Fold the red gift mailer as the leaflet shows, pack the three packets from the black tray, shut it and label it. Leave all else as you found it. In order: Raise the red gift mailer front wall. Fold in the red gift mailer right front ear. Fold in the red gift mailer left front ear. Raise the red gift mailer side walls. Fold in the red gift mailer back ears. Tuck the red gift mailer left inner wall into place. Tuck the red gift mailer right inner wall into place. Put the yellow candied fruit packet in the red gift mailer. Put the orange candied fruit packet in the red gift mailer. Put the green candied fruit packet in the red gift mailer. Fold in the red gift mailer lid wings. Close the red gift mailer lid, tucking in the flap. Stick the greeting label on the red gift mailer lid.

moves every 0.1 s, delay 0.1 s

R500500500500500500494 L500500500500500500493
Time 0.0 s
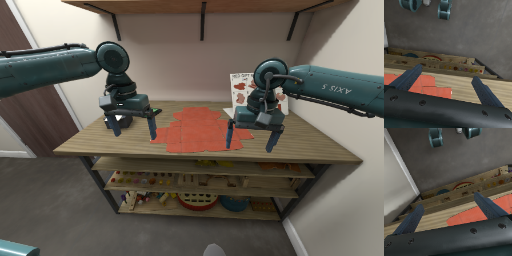C532 R544569328500600500401500515110e604523284 L455561334500600500401500514110e393518294 E508532

R490497493498506510500 L487504497
R474491482494514526493 L467509492500500500490
R466481478491520536500 L453513489
R466472480489523538494 L449514488500501500500
R471465486487525538500 L463510491
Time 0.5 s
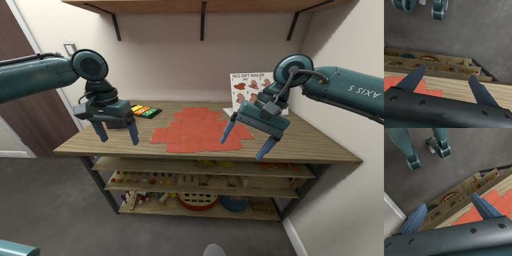C532 R534563321462592496414466538093e611529280 L441565331500600500401500514096e384523287 E508532

R477458491485526537494e523515476 L483504496
R485452498484526536500e521512475
R492448504483525535495e519511475
R500446509482525535500
R509445514481525534494
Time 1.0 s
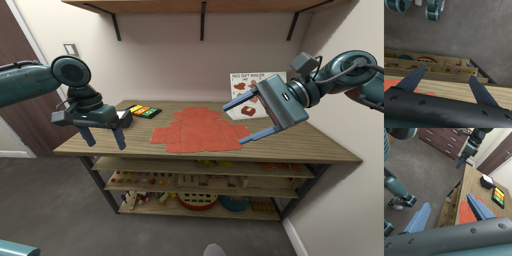C532 R525539319413548508476444580081e623537267 L434567329500600500401500515096e379528280 E508532

R519446519481525534500
R527447523481524534495
R536451525481523534500
R543455526481522534500
R535469519486516525500
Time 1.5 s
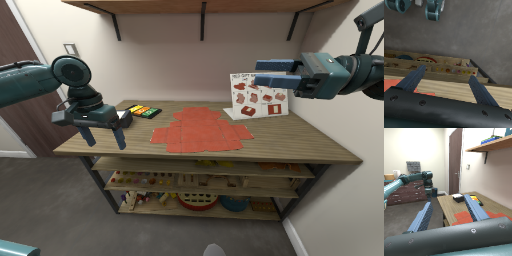C532 R541509332411493546547489588070e631541251 L434567329500600500401500515096e379528280 E508532

R517487509494507511500
R503497502
R499500500500500500500
hold
R500500500
R508489507495503511500
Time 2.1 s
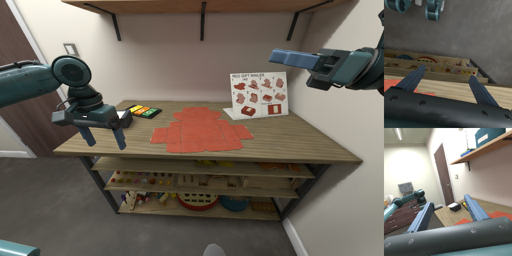C532 R546505334415487552552499585070e632541249 L434567329500600500401500515096e379528280 E508532

R520471517486507529500
R532465525480510540500
R539471530477512542500
R544483531476513542500
R547495530475513541500
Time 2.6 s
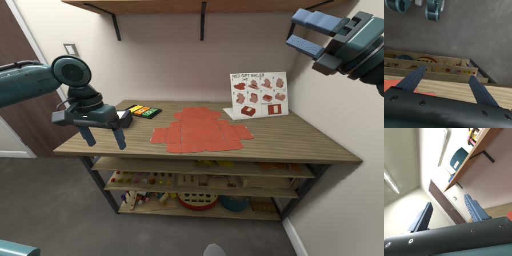C532 R563491347446461575546561564070e632541249 L434567329500600500401500515096e379528280 E508532

R547510529473513540500e501493496
R546523527471514538500e500494498
R537539523469513536500e499495501
R525551517467512534500
R507561508465509530500
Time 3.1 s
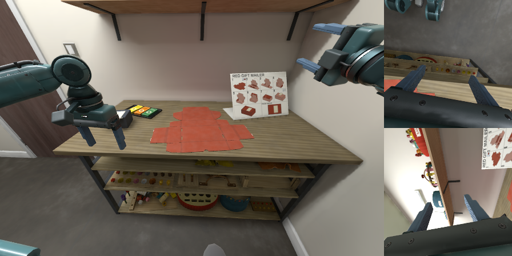C532 R583504359486483598502598518070e632538248 L434567329500600500401500515096e379528280 E508532

R489567500465507525500
R476568493466504520500 L515505507500511500500
R466565487468501515500e493495517 L539513518500528500500e523488530
R462560481470500510500 L556518525500538500500e535486541
R459556476472498506500 L560518526500541500500e542491544
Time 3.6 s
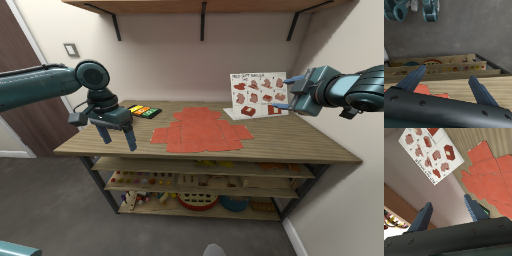C532 R573539356492539592463584461070e630537254 L444571334500600500409500540096e383526287 E508532

R457553472473497503500 L559518526500542500500e546497542
R457550469473496501500 L559518526501543499500e548501538
R456547464473495499500 L560519527501542499500e552505535
R457545460473494497500 L560519527501542499500e555508531
R459543456472493494500 L560519527500542499500e559511527
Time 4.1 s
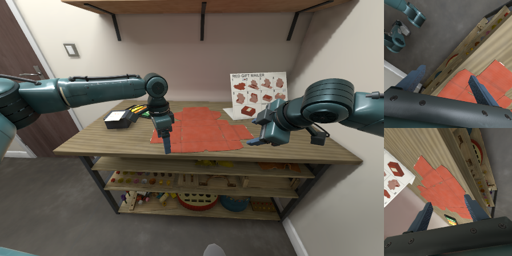C532 R550566339486578561464553423070e623535267 L476581348499600500463500593096e409524308 E508532

R460540453472492492500 L559518527500542499500
R461536450472491489500 L544513519501531500500
R463534447471491485500 L520506508501515500500
R473523459478493487500
R488510481490496494500 L499499501
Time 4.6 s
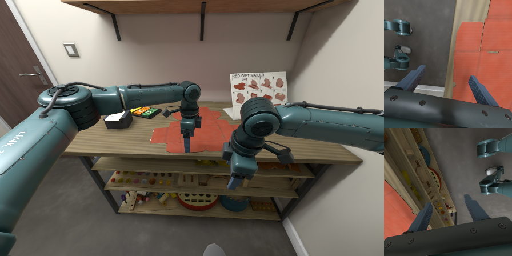C532 R529586312499599512484511402070e605534286 L497587357499600499515501599096e434530318 E508532

hold
hold
hold
hold
hold
R500500501
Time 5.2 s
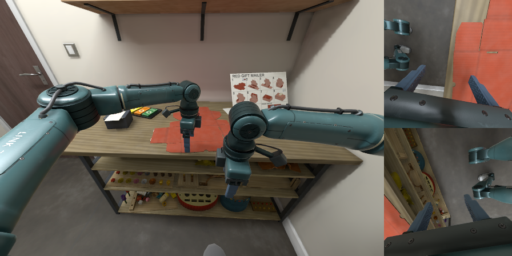C532 R528587310501600507486507401070e600535290 L497587357500600500515500599096e434530318 E508532

hold
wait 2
B503498502
B512495507
R500500501 B525489514
B537484520
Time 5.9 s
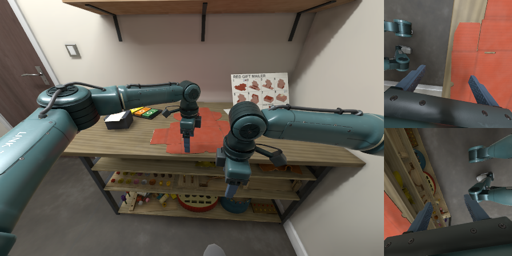C532 R528587310501600508486508401070e600535290 L497587357500600500515500599096e434530318 E508532

B546480526
B553478530
B557476532
B559476533
B557477532
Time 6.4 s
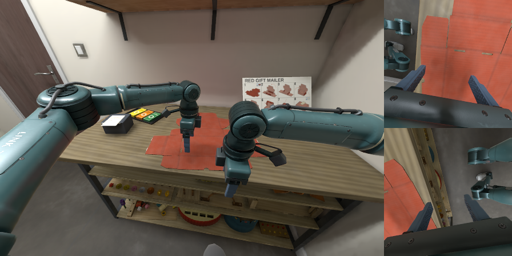C532 R527587310501600507486507401070e599535286 L497587357500600500515500599096e433530316 E508532

B552479529
B544481525
L500500499 B534485520
B523490514
B511495507
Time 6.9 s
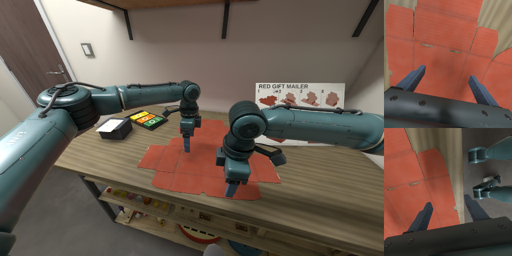C532 R527587310501600507486507401070e599535288 L497587357500600499515501599096e433530317 E508532

hold
hold
hold
hold
hold
hold
